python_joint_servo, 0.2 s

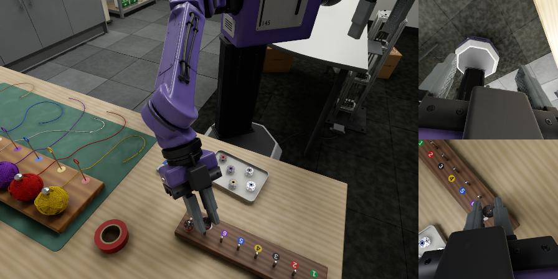R joints 112 29 -2 41 36 -50 -42, 725 -503 71, 57 12 -81, 21 -98 0, 19. L joints 139 -15 40 44 23 -116 77, 534 -45 304, 0 0 -100, 0 -100 0, 94. Torso joints 651. Camera 938 -593 499, -67 28 -69, 35 94 4
right.servo_j([1.954, 0.509, -0.042, 0.709, 0.622, -0.879, -0.737])
right.gripper.move(0.019)
left.servo_j([2.423, -0.260, 0.693, 0.776, 0.397, -2.023, 1.341])
left.gripper.move(0.094)
torso.move(0.651)

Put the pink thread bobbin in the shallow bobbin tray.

right.servo_j([2.120, 0.481, -0.101, 0.945, 0.649, -0.814, -0.857])
right.gripper.move(0.015)
left.servo_j([2.426, -0.258, 0.693, 0.782, 0.396, -2.019, 1.340])
